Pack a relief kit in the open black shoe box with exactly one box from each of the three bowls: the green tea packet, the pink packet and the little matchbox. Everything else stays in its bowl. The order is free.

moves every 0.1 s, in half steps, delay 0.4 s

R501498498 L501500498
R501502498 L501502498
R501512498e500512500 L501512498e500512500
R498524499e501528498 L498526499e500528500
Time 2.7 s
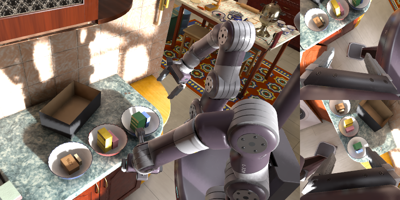C542 R543683475457590497453480586094e578585427 L519689374503590543600497500094e562585335

R498536499e500540497 L498538499e501540498
R498546499e499544504 L500546497e497544500
R501554498e498544509 L501552498e493544502
R501548498e499544504 L500548500e494544501
R501544498e499544502 L500546500e497544500
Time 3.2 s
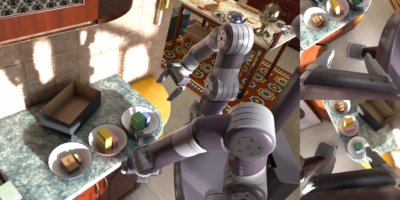C542 R543688475457590497453480586094e578590427 L519695374503591542600497500094e562590335

R501542498e500544500 L501544498e500544500
R501542498e500544500 L501542498e501542498
R501540498e500542500 L501540498e503542500
R498542499e500542500 L501542498e500542500
R498540499e500542500 L501540498e500542500
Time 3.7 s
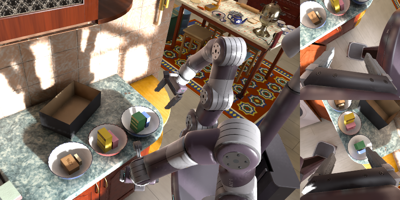C542 R543701475457590497453480586094e578601429 L519708374503590542600497500094e560602336

R501538498e500542497 L500538497e501542498
R501538498e500542497 L498538499e503542500
R501540498e501542498 L500540500e500542500
R501540498e500542500 L501540498e500542500
R500536500e501542496 L501538498e504542498
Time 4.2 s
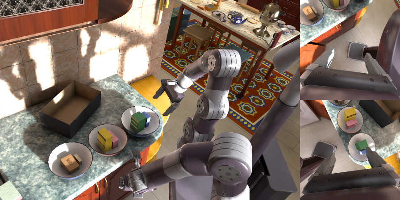C542 R543712475457590497453480586094e578612429 L519719374503590542600497500094e561613336

R498528499e501540488 L501528498e512540497
R501516498e502526491 L500516500e510524497
R501504498
hold
hold
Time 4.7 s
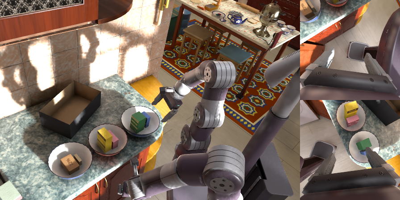C542 R543722475457590497453480586094e578624428 L519729374503591542600497500094e562624335

hold
hold
R490510510498498499488
R478524526497496498500
R465542544492490497500
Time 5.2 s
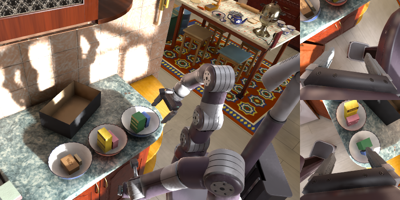C542 R543723475457590497453480586094e578625427 L519729374503591542600497500094e562625335

R458552553488482493500
R454560558486480489500 L500500500
R453560560486480489500
R454560558490480490500
R459556552494482491500
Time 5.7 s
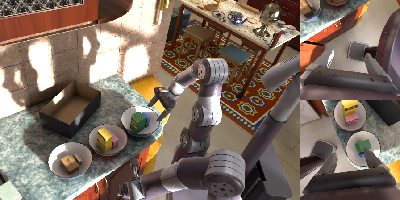C542 R537730483460591489446487583082e573628445 L519729374503590543600497500094e562625335

R469548539498490493500
R477538525
R488522513
R498506503502500501500
hold
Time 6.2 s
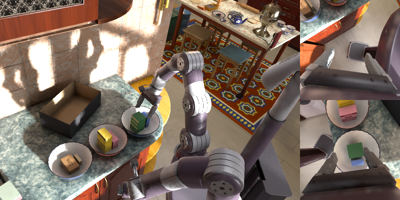C542 R525746497473593474433501574082e560641470 L519729374503591542600497500094e562625335

hold
hold
hold
hold
R502496497
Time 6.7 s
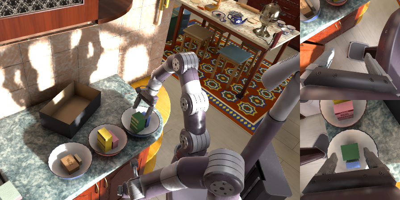C542 R524748499472593475433500574082e559644473 L519729374503591542600497500094e562625335

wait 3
R498514493
R494530491
R494536491
R496532492
R498524493
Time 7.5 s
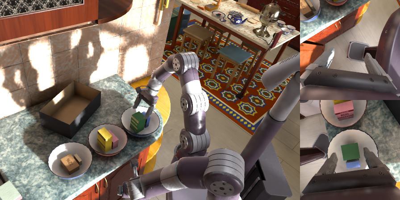C542 R524748499472593475433500574082e558644473 L519729374503591542600497500094e562625335

R498518493
R499508494
hold
R501498498
R501498498500500500475
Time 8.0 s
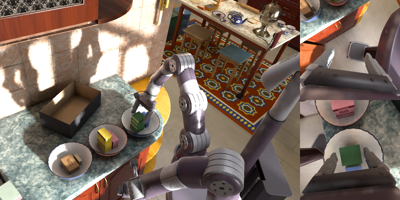C542 R522757497473593475433500574082e556648476 L519729374503591542600497500094e562625335

hold
hold
hold
R501494498
R501478498
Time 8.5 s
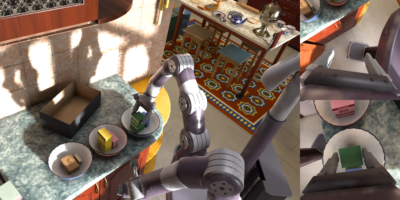C542 R522758497473593475433500574059e556648476 L519729374503591542600497500094e562625335

R497456500502500501500
R482432504505502504500
R468418509510502507500
R463428510510502507500
R466448509505502506500
R478472506502502504500
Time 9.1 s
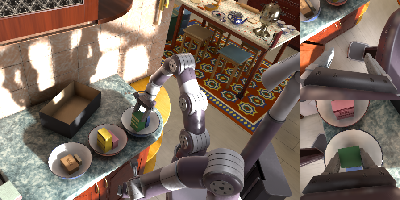C542 R521752497472593475433499574059e557644472 L519729374503591542600497500094e562625335

hold
L501498498
hold
hold
hold
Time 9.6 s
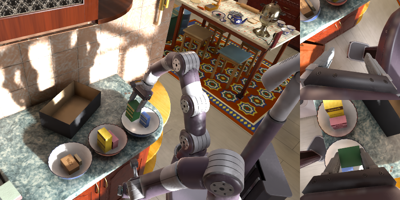C542 R514739500467593481434492575059e557639466 L519729374503591542600497500094e562625335

R482484504500504500500
R459468512500510503500
R431456519498522506500
R412452525495534506500
R400454528494542508500
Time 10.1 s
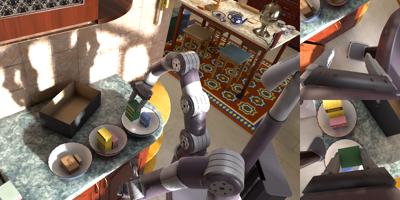C542 R512738500467592481435492576059e557639466 L519729374503591542600497500094e562625335

R395456531494544508500
R395460531496546509500
R393460533496548509500
R395460531495546506500
R397466531495544504500
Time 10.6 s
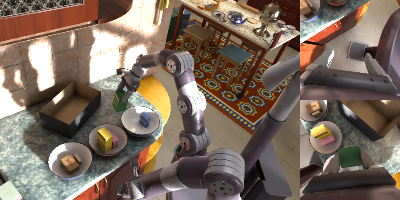C542 R489727507458590489461493592059e550641466 L519729374503591542600497500094e562625335

R393480533496546505500
R396498533498546506500
R409526529500544507500
R428554524500542507500
R453580517501536506500
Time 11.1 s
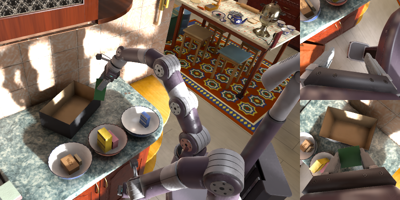C542 R461719515453588503502497600059e537650468 L519729374503591542600497500094e562625335

R473598510500530503500
R490602503500518500500
R500600500498508499500
R503580500498502499500
R504562498
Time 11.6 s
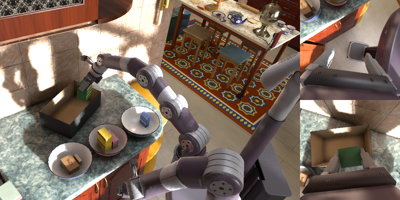C542 R444735521453587518535499594059e523666470 L519729374503591542600497500094e562625335

R504542498
R505528496
R504516498
R502506497500500500517
R502506497
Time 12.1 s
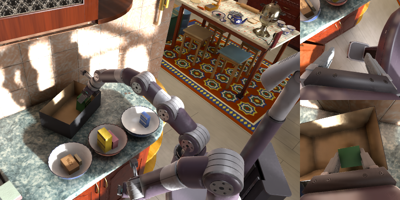C542 R443755521455587519538500592059e520676473 L519729374503591542600497500094e562625335

hold
hold
hold
hold
hold
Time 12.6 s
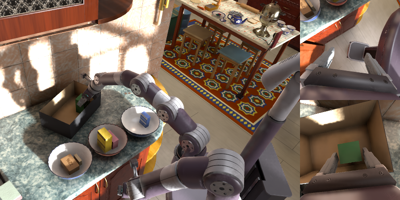C542 R443758521455587518539500592076e519678473 L519729374503591542600497500094e562625335

hold
R502496497
hold
hold
hold
R504474495
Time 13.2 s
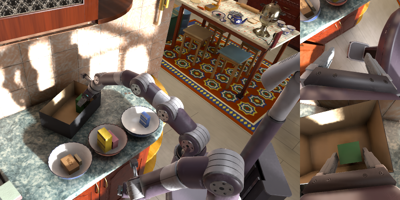C542 R443758521455587519539500592076e519678473 L519729374503591542600497500094e562625335

R504452488500500500492
R507440460500498500500
R512442430500494500500
R517454403500482500500
R519472387500468500500
R520490383500454500500
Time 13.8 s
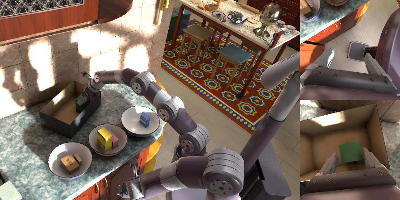C542 R444752519455587518538500592068e521671470 L519729374503591542600497500094e562625335

R519500380500446500500
R520502378497442500500
R522504379497442500500
R522506379499442502500
R522508377499442502500
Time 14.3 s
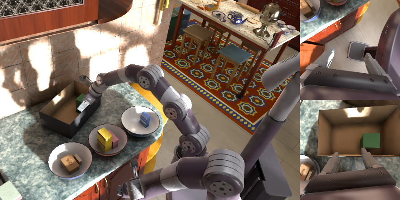C542 R449744493451587507513499599068e526655459 L519729374503591542600497500094e562625335

R520512378497442500500
R519520380497442500500e483498473 Le500502500
R516534388498450499500
R511546401498460499500
R504552434497476500500
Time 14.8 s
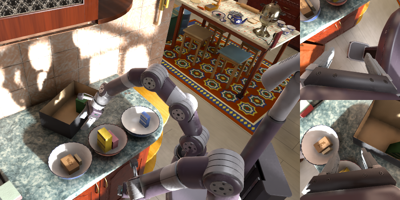C542 R454746462454587482462499593068e528650450 L519729374503591542600497500094e562625335

R499548462499490502500
R499530484
hold
hold
hold
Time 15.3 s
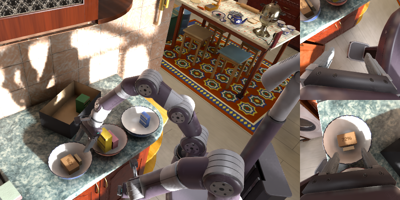C542 R457757438463587467433500575068e521655445 L519729374503591542600497500094e563626335

hold
hold
R500500500
hold
hold
